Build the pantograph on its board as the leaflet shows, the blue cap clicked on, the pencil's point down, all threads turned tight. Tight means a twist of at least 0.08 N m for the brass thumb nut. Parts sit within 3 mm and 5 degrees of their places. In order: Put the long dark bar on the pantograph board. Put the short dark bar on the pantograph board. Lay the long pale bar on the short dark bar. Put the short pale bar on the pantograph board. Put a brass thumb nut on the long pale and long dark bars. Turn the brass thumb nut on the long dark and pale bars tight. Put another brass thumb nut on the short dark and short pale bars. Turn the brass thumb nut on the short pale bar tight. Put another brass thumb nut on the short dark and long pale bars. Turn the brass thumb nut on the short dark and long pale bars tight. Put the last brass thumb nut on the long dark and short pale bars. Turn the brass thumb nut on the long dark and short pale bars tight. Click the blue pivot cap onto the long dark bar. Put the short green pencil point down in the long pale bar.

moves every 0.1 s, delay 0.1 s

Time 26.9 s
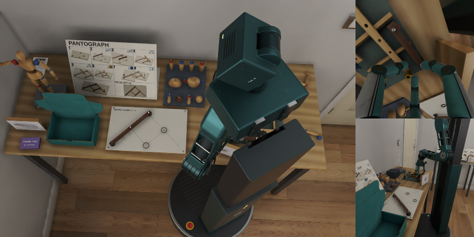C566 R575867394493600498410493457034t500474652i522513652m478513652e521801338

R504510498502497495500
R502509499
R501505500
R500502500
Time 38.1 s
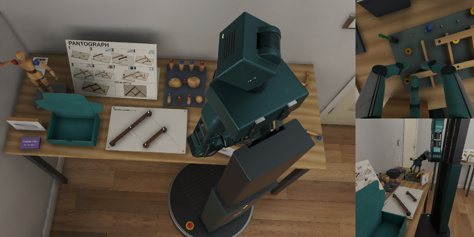C566 R581865409503596526560519422034t500475652i522513652m478513652e526807359

R555503484487533504500
R548502486488530505500
R540501488491526505500
R532501490493523504500
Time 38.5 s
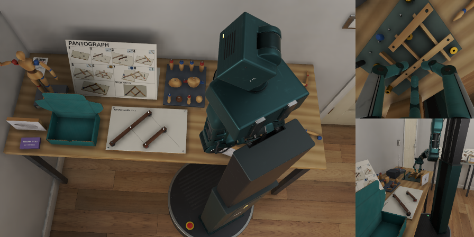C566 R602866402504600507519506402034t500475652i522513652m478513652e538809364

R525502492495519503500
R517504495497513502500
R509507497499507500500
R503507499
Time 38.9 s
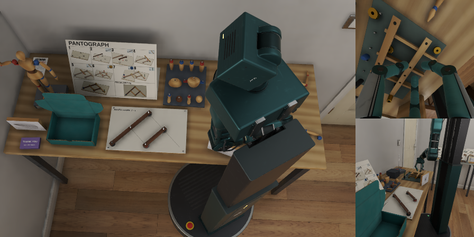C566 R611867399500600500496500400034t500475652i522513652m478513652e546809366

R501504500
R500501500500500500500
hold
hold
hold
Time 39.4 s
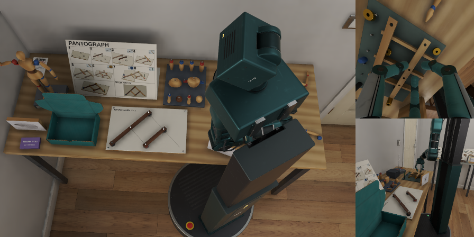C566 R612869399500600500494500400034t500475652i522513652m478513652e546809366

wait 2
R499504500
R499508500
R499511499
R500511499
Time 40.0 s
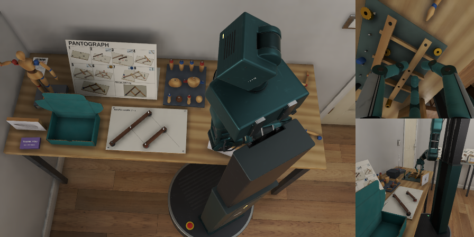C566 R611871399500600500494500400034t500475652i522513652m478513652e546809366

R500509500
R500507500
R500504500
hold
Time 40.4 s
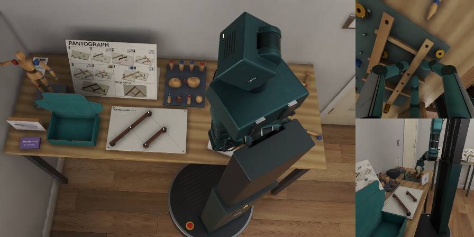C566 R611875399500600500494500400034t500475652i522513652m478513652e546809366

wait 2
R500500500t500505500i496498500m504498500
R500501500
R500502500t500505500i496498500m504498500
R500503500i496498500m504498500
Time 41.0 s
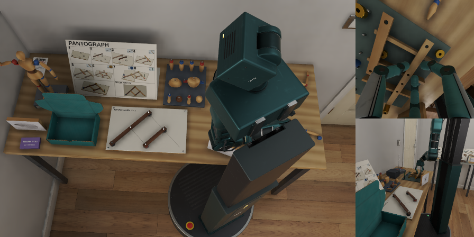C566 R611875399500600500494500400028t500479652i520511652m480511652e546809366

Rt500499500i496498500m504497500
R500502500i496497500m505497500
Ri495497500m500500499
Rt500502499i499499499m502499499
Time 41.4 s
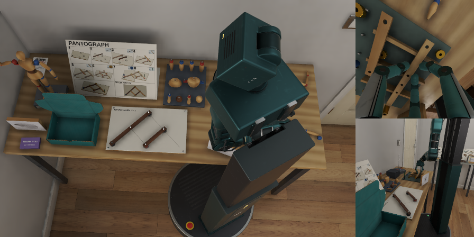C566 R611876399500600500494500400024t500477653i517510653m483510653e546809366

Rt500506498i496498498m505497498
Rt500508497i494497496m508495497
Rm507496497
Rm505496497
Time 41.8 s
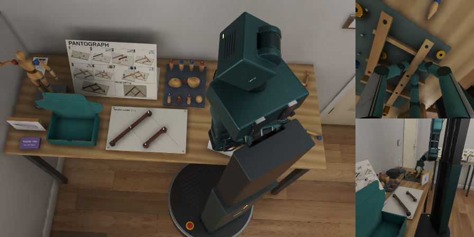C566 R611876399500600500494500400021t500478653i515508652m485508652e547809366

Ri497498499m504497498
Ri497498499m503497498
Rt500510496i496496498m505496497
Rt500512495i493494496m508494496
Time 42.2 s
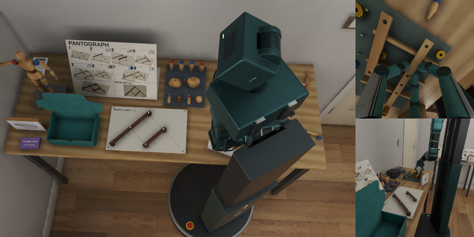C566 R611876399500600500494500400019t500478653i514508651m486508652e547809366

R500499500i492494496m508493496
R500493500i493494496m508493496
R499485500500499500500i494495496m506494496
R496477502501497501500i492495495m509495495
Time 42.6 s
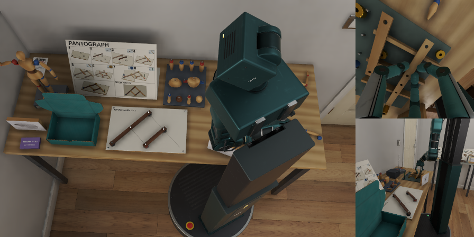C566 R611875399500600500494500400017t500477653i512507651m488507651e546809366

R489472505503494502500
R474475510507487502500
R458482514512481502500
R444489515515478502500
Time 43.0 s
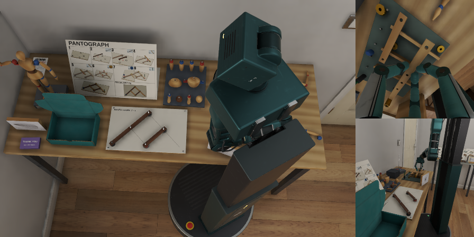C566 R607865401499600505504505400015t500477653i511506649m489506650e544809366

R437493514516478502500
R434497511514478502500
R433500509512476502500
R433501507509474503500
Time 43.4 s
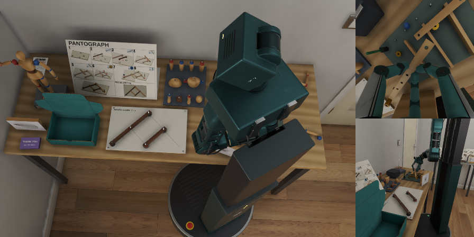C566 R582861407492597524534525409015t500477653i511506649m489506650e528807362

R434502506507471503500
R436504504504467504500
R438505504502464505500
R443505504500463506500
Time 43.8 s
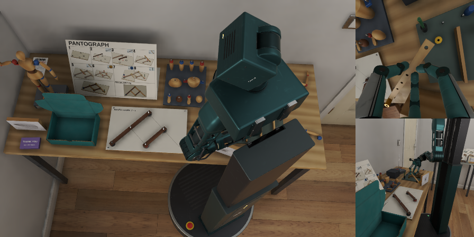C566 R554862409478594527565535433015t500477653i511506649m489506650e519804354

R448504504499462507500
R451504505499462507500
R451505506498463507500
R449504507498464505500
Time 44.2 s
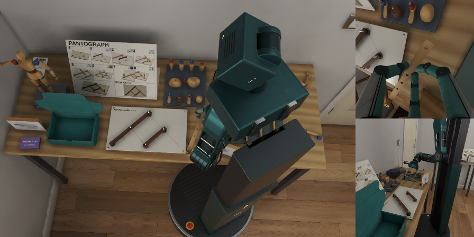C566 R531863410461591510588541474015t500477653i510506649m489506650e531806348

R448503508497465503500
R448502508497470498500
R449501508498475493500
R451500506501479488500
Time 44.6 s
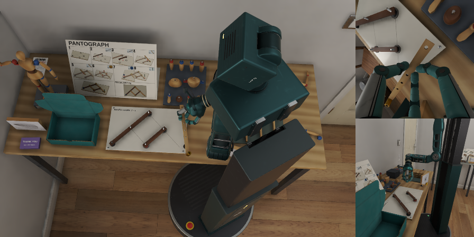C566 R510865412459590486589542516015t500477653i510506649m489506650e544809358

R454500506503483485500
R458501505506485484500
R462501504507485485500
R468501503508485487500
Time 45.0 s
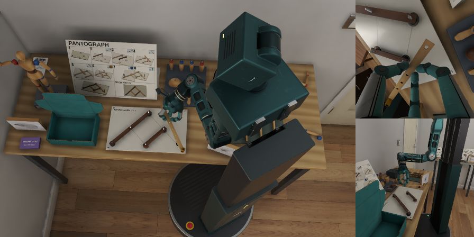C566 R493866413483597482588523542015t500477653i510506649m489506650e543809370

R472503503507485489500
R478506503506486492500
R483508502505487495500
R491510501503492498500
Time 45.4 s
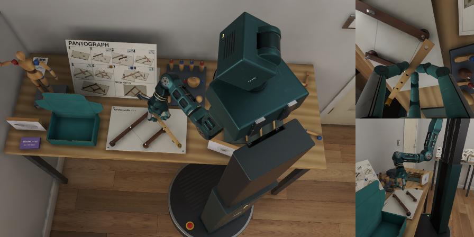C566 R482867415503599490579504561015t500477653i510506649m489506650e534807379

R496510501501496499500
R500507500500499500500
hold
hold
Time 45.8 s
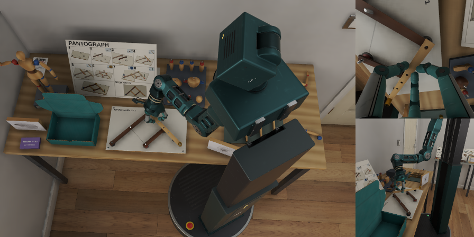C566 R479871415506600493574500567015t500477653i510506649m490506650e531807381

hold
hold
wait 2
R501500501496501501500
R501500502493502502500
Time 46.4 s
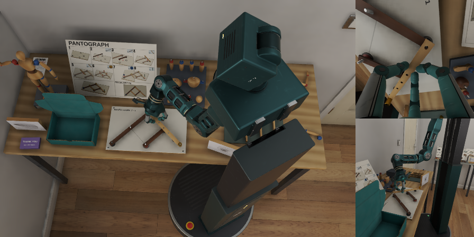C566 R479871415506600493574500567015t500477653i510506649m490506650e532807381

R501499504491502503500
R501499503492502503500
R501499502495501502500
R501499500498500501500
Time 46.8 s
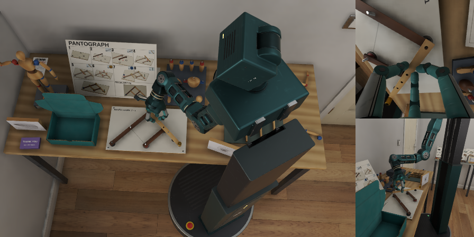C566 R479871416502598483576510565015t500477653i510506649m490506650e531806385

hold
R500500500
hold
hold
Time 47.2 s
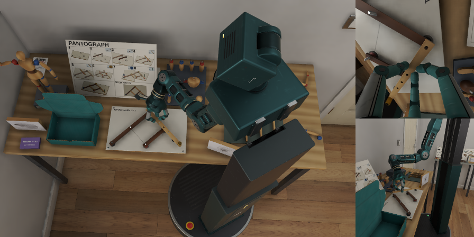C566 R480871416501598481576512564015t500477653i510506649m490506650e531806385

R500500500
hold
hold
R499500499501500498500
R499501499502500496500
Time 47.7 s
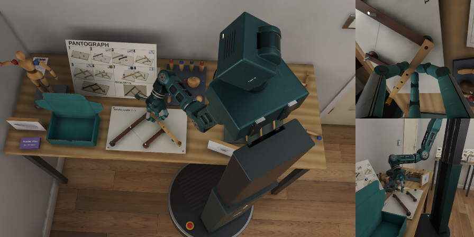C566 R480871416501598481576512564015t500477653i510506649m490506650e530805385

R499502500502500496500
R500503500
R500504500
R500505500
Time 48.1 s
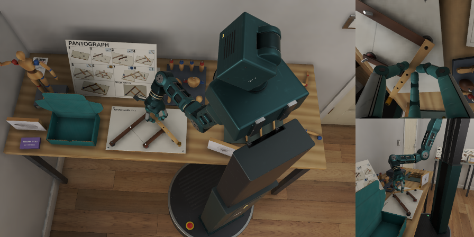C566 R479872416505598483576507565015t500477653i510506649m490506650e530805385

R500505500
R500505500
R500504500
R500504500
